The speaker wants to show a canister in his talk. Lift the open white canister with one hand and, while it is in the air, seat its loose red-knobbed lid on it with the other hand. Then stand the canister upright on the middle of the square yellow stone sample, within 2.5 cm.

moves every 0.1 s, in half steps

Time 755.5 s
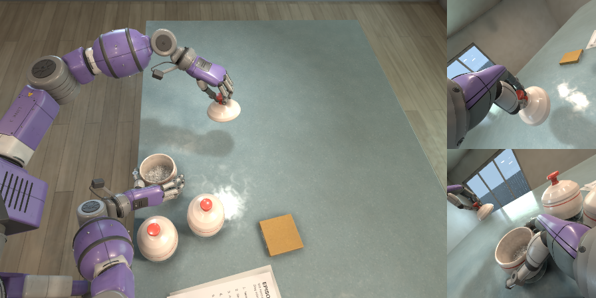C559 R464703344513545588599500485096t515481618i521614618m504617618r487619614e463653246 L507673391535593495412535533006t515462622i522440625m504442625r488445622e402647378

Rt500497499i500499501m500498502r500497502
Rt500498500i500500501m500497503r500494503
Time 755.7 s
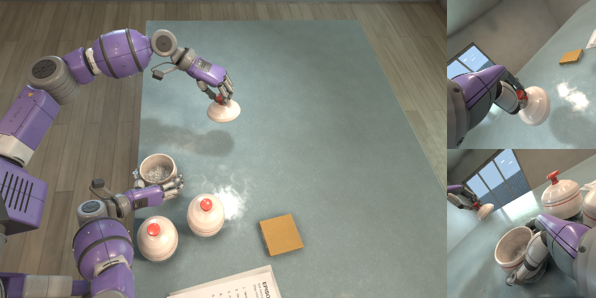C559 R464703344513545588599500485096t515482619i521613619m504616619r487616617e463653246 L507673391535593495412535533006t515462622i522440625m504442625r488445622e403647378

Rt500493497r500495503 Lt503482493m501507497
Rt500496498i500497502m500496503
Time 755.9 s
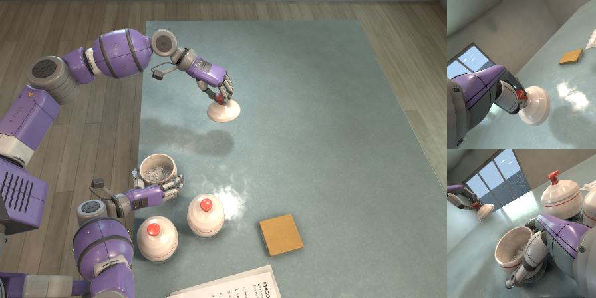C559 R464703344513545588599500485096t515480618i521613620m504614621r488613618e463653246 L507673391535593495412535533006t515462622i522440625m504442625r488445622e403647378

Ri500496503m500495503r500496503
Rm500495503r500495503
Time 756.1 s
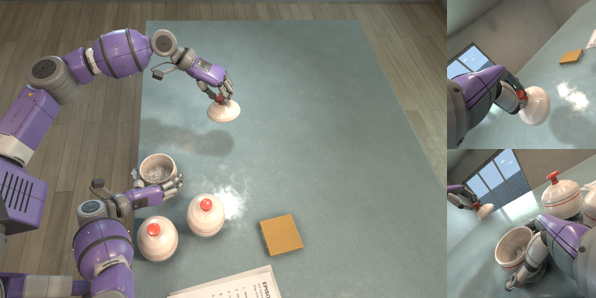C559 R464703344513545588599500485096t515477617i521611622m504611623r488610620e463653246 L507673391535593495412535533006t515462622i522440625m504441625r488445622e403647378

Ri500495503m500495503r500495502
Ri500493503m500495502r500494501
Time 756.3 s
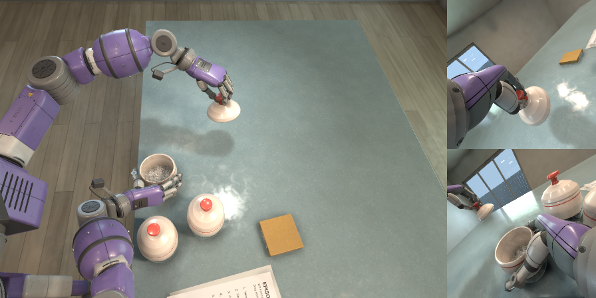C559 R464703344513545588599500485096t515477617i521609623m504609624r488607622e463653246 L507673391535593495412535533006t515462622i522440625m504441625r488445622e403647378

Rm500495501r500495500
Ri500499500m500495500r500495500
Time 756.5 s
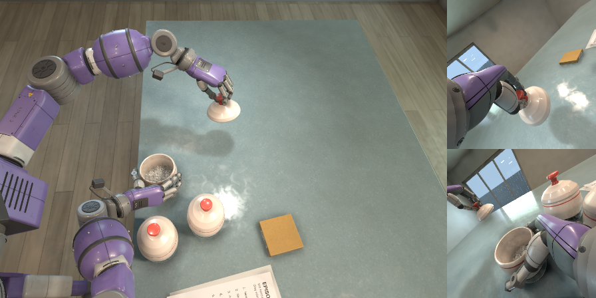C559 R465703344513545588599500485096t515477617i521606624m504606625r488604622e463653246 L507673391535593495412535533006t515462622i522440625m504441625r488445622e403647378

Rm500495500r500495500
Rm500494500r500495500
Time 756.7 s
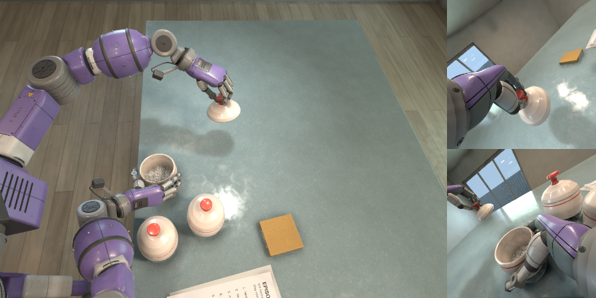C559 R464703344513545588599500485096t515477616i521606624m504602625r488600622e463653246 L507673391535593495412535533006t515462622i522440625m504441625r488445622e402647378

Ri500501499m500494500r500495500
Rt500508504i500496502m500496501r500501500
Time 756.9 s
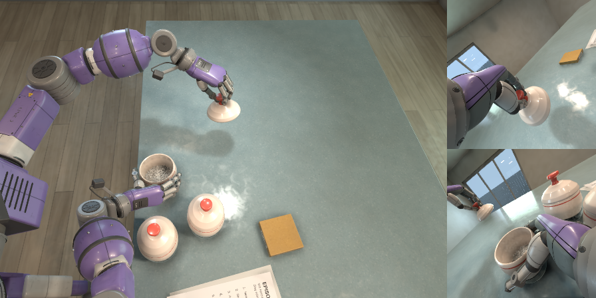C559 R465703344513545588599500485096t515477617i521606623m504600625r488597622e463653246 L507673391535593495412535533006t515462622i522440625m504441625r488445622e403647378

Rt501523507i500487503m500493501r500502500
Rt502538508i499477505m500488501
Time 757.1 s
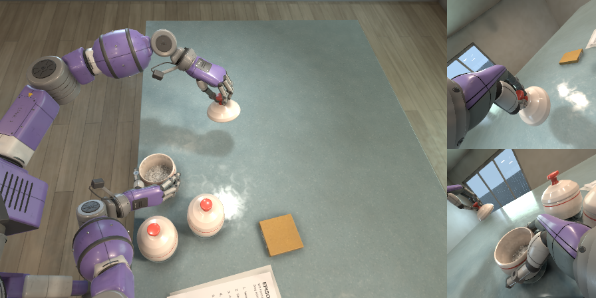C559 R464703344513545588599500485096t515483620i521605625m504600626r488599622e463653246 L507673391535593495412535533006t515462622i522440625m504441625r488445622e403647378

Rt502540506i499474504m500484500
Ri499473504m500484500
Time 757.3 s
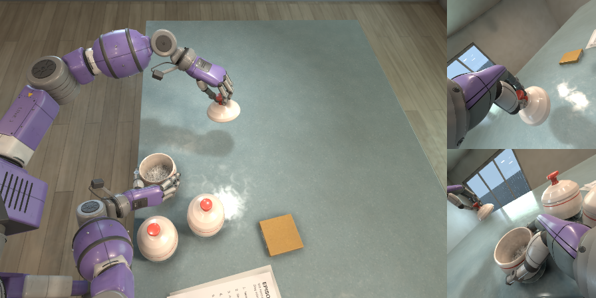C559 R464703344513545588599500485096t516485621i521605624m504600626r488599622e463653246 L507673391535593495412535533006t515462622i522440625m504441625r488445622e403647378

Ri499473504
Rt500536503i499473504
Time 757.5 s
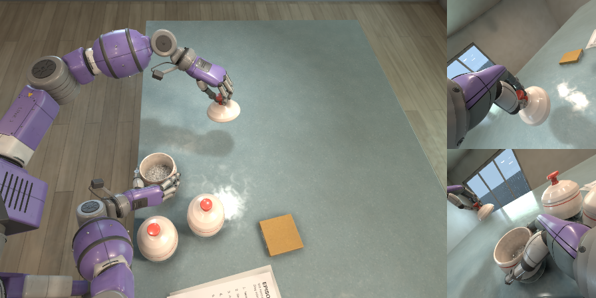C559 R464703344513545588599500485096t517485622i521605624m504600626r488600622e463653246 L507673391535593495412535533006t515462622i522440625m504441625r488445622e403647378

Rt499536503i499473504
Rt498535503i499472504m500483500
R502492501 L502496494
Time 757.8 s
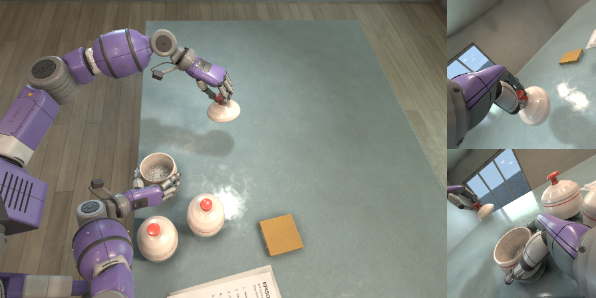C559 R464703344513545588599499485096t517485622i521605624m504600626r488600622e463653246 L507673391535593495412535533006t515462622i522440625m504441625r488445622e403647378

R501482503500502500500e502504497 L503490485502498501500
R501464506500504500500t497535503i500472504m501483500e505508493 L506482470502494504500
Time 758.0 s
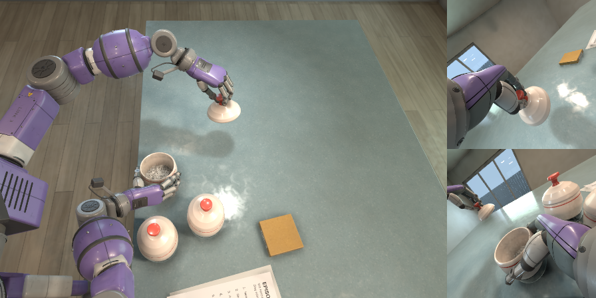C559 R464702344514545588599499485096t516485622i521605624m503601626r488600622e463653245 L508672390535594495412535532006t515462622i522440625m504441625r488445622e402646378

R501448506500506500500e505510493 L509474455501492506500
R502426508500508500500e503514495 L513464439503488507500
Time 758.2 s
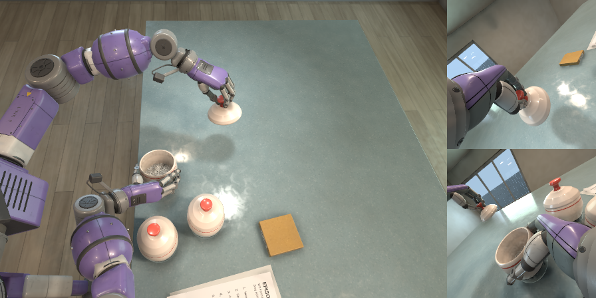C559 R465697345516546588599499483096t513486622i521605624m503601626r488600622e463654245 L508670386533594497410533530006t515462622i522440625m504441625r488445622e402646378

R503410509500508500500t501533503i499472504m502481500e502520497 L517458426503486509500
R512410508500510500500e499504502 L518452420503486509500
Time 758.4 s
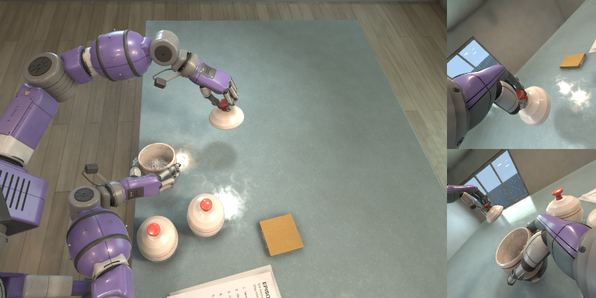C559 R465689346518546587598500480096t512486622i522605625m503601626r488600622e464656244 L510666379530595500408529526006t515462622i522440625m504441625r488445622e403643377

R524418504503510499500t503532503i498471503e498480503 L518452418503486509500
R543436498503510499500 L518454418505484511500
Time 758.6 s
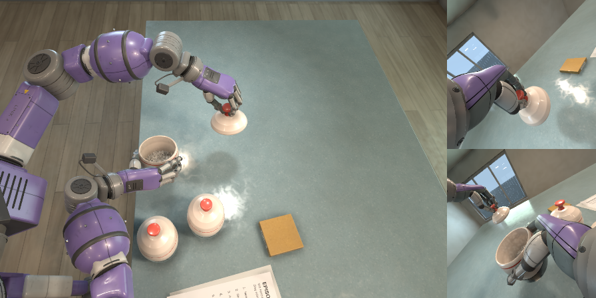C559 R467680346521546586597500476096t513486622i522603625m504601626r488600622e463655245 L512661371527596502406526522006t515462622i522440625m504441625r488445622e405640376

R564450491500510500500 L518454418504484512500
R586470484500510500500m501478499r500499500 L518454418502484511500t504483493m501508495
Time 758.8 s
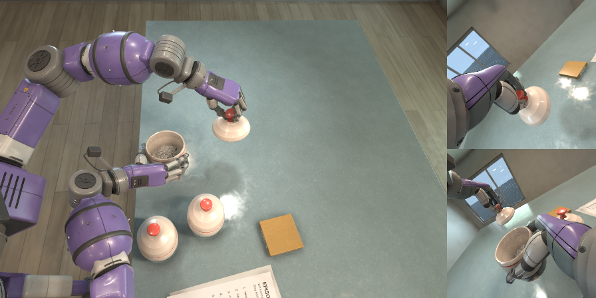C559 R472676346524546586596500473096t515487622i521602625m504602626r488600621e464652243 L513658365524597505404522517006t515462622i522440625m504441625r488445622e409635374

R600482479502510501500i499474503r500492501 L518454420503484509500
R612492475501510498500 L518454418503484509500
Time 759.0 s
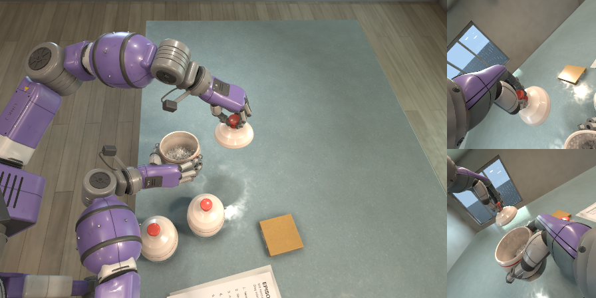C559 R484673344527546585595500469096t515487623i521602625m504602626r487599622e466651240 L515652355519598508402518511006t515462622i522440625m504442625r488445622e413629370

R614494472501510498500 L518456420503484509500t503481492i498517493
R613494473500510500500t499530502i499473503r500497501 L515468433503488509500t504479491i498518493
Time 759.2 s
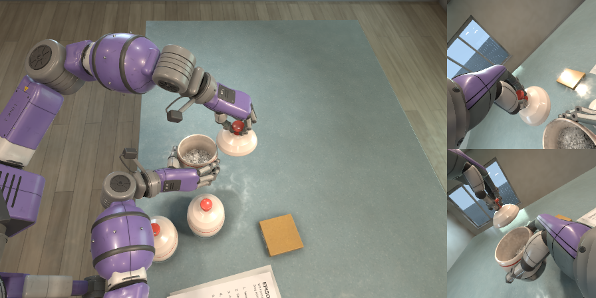C559 R496673341530546584594500466096t516487623i521603625m503602626r487598622e467651236 L517648347515598510401514506006t515462622i522440625m504441624r488445622e417624366

R610494474500510500500 L511482445503490507500m500509496
R592494479500508500500t498529502r501496501 L507498461501492506500t504478491
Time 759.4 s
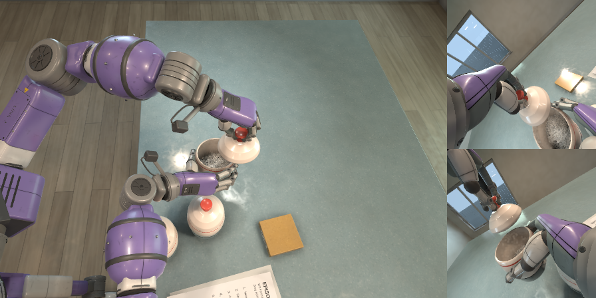C559 R504672339532546583593500464096t516487623i521603625m503602626r487599622e468651234 L518646342512599511401512503006t515462622i522440625m504441625r488445622e420620362

R574496481500508500500r501493501 L505506475
R550496488 L502510489t504479491
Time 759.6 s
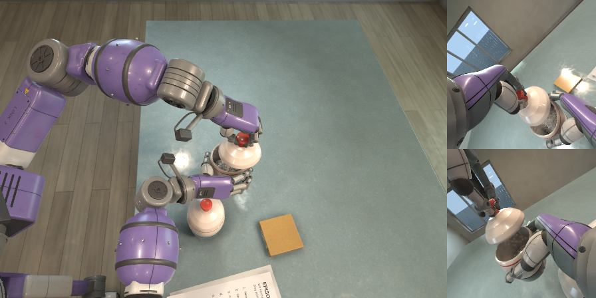C559 R514672337534546582592500461096t516487623i521603625m503602626r487599622e468651233 L518646338510599512400510500006t515462622i522440625m504442625r488445622e422619360

R532496493501504498500t497528502 L499510497500500500500t504480492i498517493m501508496
R511498498
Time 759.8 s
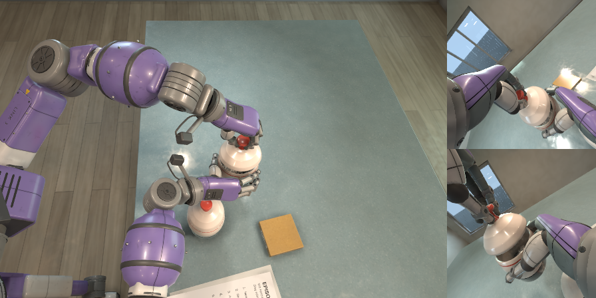C559 R519672336536546581592500460096t516487623i521603625m503602626r487598622e468652233 L519647337510599512400510500006t515462622i522440625m503442625r488445622e422619361

Lt503482493i498516494
L498498499
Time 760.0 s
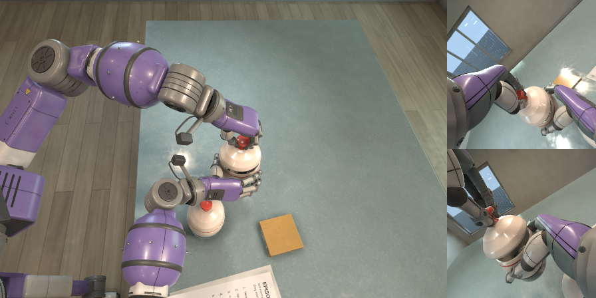C559 R520672336537545581591500459096t516487623i521603625m503602626r487598622e468652233 L519648338510599512400510500006t515462622i521440625m503442625r488445622e422619361

hold
hold
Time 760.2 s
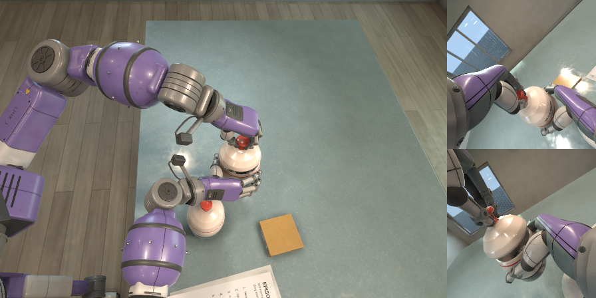C559 R520672336537545581591500459096t516487623i521603625m503602626r487598622e468652234 L519648338510599512400510500006t515462622i520440625m503442625r488445622e422619361

hold
Rt497528502i499471503m502477499 L500500500
L501502498
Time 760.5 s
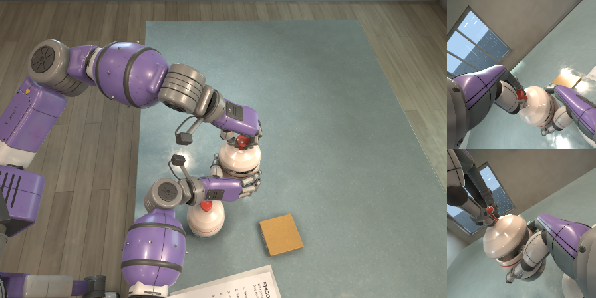C559 R520672336537545581591500459096t516487623i521603625m503602626r487598622e468652234 L519648338510599512400510500006t515462622i520440625m503442625r488445622e422619361

L503504499501500503500e508506498
L504506501499500504500
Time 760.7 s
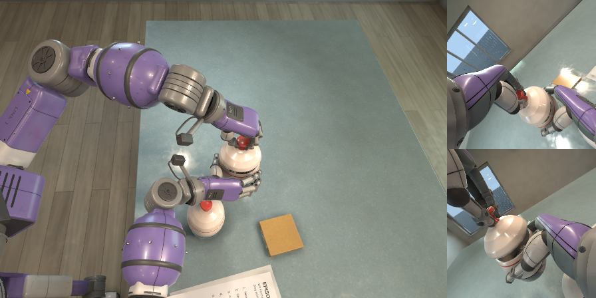C559 R520672336537545581591500459096t516487622i521603625m504602626r487598622e468652234 L519648338509599512400509500006t515462622i520440625m503442625r488445622e423620361

L504508501499500504500
L504508501499500504500
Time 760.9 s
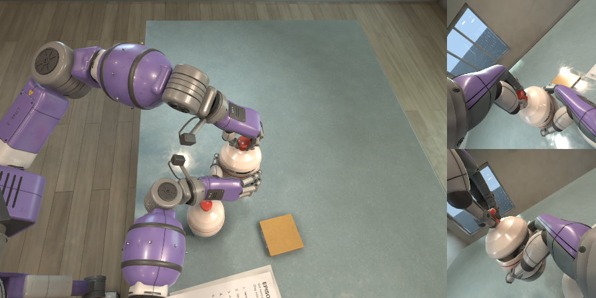C559 R520672336537545581591500459096t516487622i521603625m504602626r487598622e468652234 L520649338507599511400507500006t515462622i520440625m503442625r488445622e424620360

L502508501
L502510501501500503500
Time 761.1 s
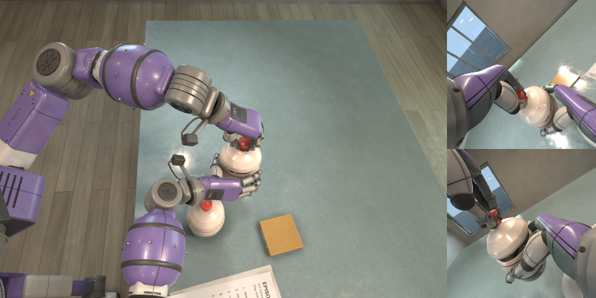C559 R520672336537545581591500459096t516487622i521603625m504602626r487598622e468652234 L520650338506599511400506500006t515462622i520440625m503442625r488445622e425620360

L500510500
L500510500
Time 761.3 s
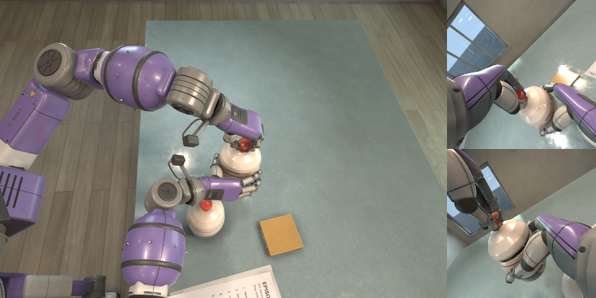C559 R520672336537545581591500459096t516487622i521603625m504602626r487598622e468652234 L520651338505599512400505500006t515462622i520440625m503442625r488445622e425620360

L498510499
L498510499t502481493
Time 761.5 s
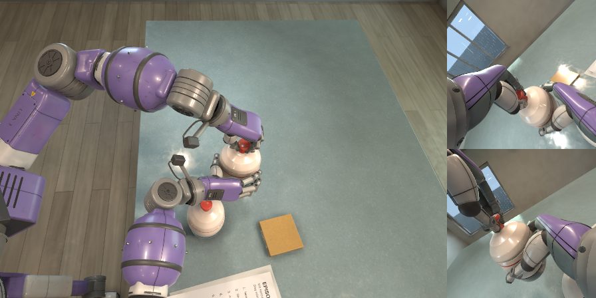C559 R520672336537545581591500459096t516487622i521603625m504602626r487598622e468652234 L520652338505599512400505500006t515462622i520440625m503442625r488445622e425621360

Rt497529502m502478500 L498506499
L500506500
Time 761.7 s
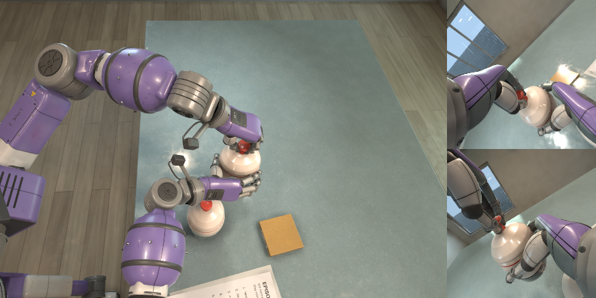C559 R520672336537545581591500459096t516487622i521603625m504602626r487598622e468652234 L520653338505599512400505500006t515462622i520440625m503442625r488445622e425621360

hold
R498498499 L498498499
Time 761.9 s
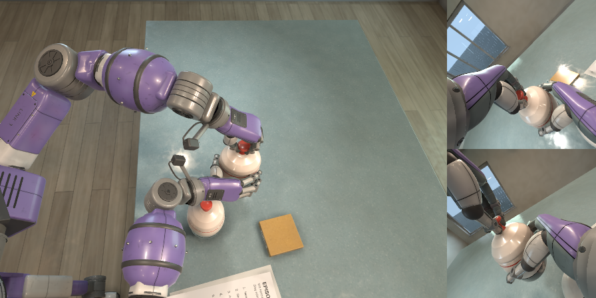C559 R520672336537546581591500459096t514487622i521603625m504602626r487599622e468652234 L520654338506599512400506500006t515462622i520440625m503442625r488445622e425621360

hold
hold
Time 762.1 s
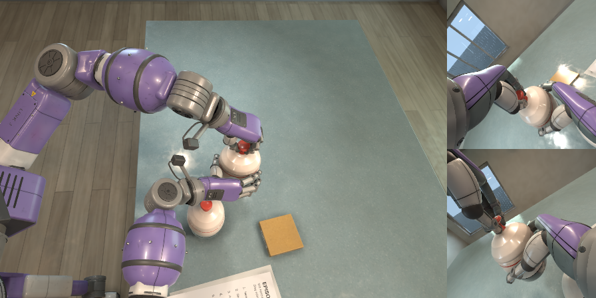C559 R520672336537545581591500459096t515487622i521603625m504602626r487599622e468652233 L520654338505599512400505500006t515462622i520440625m503442625r488445622e425621360

hold
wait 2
L500500500t501484494i500514495m501507497
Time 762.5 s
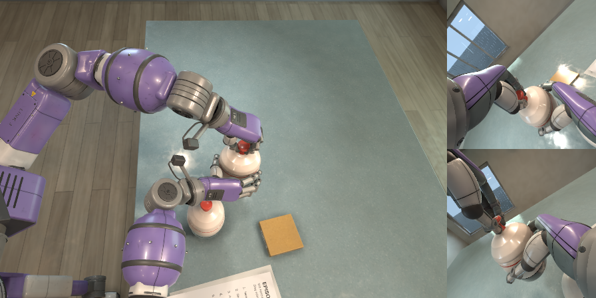C559 R520672336537545581591500459096t515487622i521603625m504602626r487599622e468652233 L520654338505599512400505500006t515462622i520440625m503442625r488445622e425621360

Lt500493498i500506499m501503499
Lt500501500i499500500m500499500
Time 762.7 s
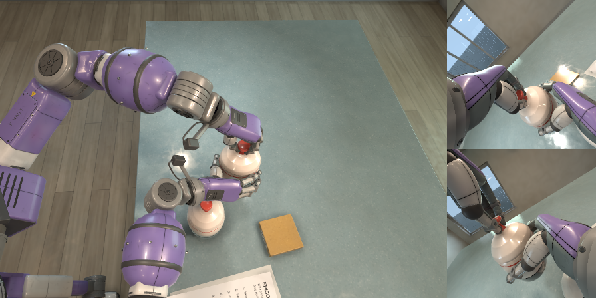C559 R520672336537545581591500459096t515487622i521603625m504602626r487599622e468652233 L520654338505599512400506500007t515462622i521440625m504441625r488445622e425621360

Li499499500r500499500
Lt500501500i499498500m500498500r500497500
